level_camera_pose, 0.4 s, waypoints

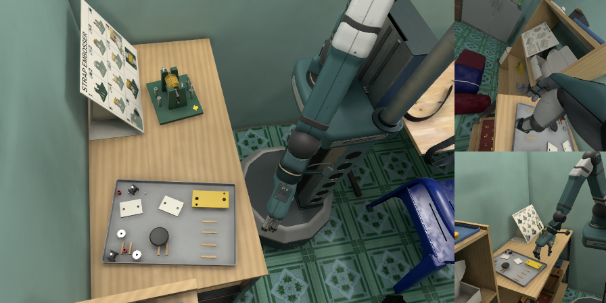R 197 873 302, 0 100 0, -43 0 -90, 53, tips 15 13 125, 21 81 126, 4 81 125. Base. Camera 1083, 7 87 49, 100 -8 0
R549718326500600500457500410053t500500500i500500500m500500500 B500500500

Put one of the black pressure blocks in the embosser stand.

R549718325500600500457500410058t500490501i497511501m501482489
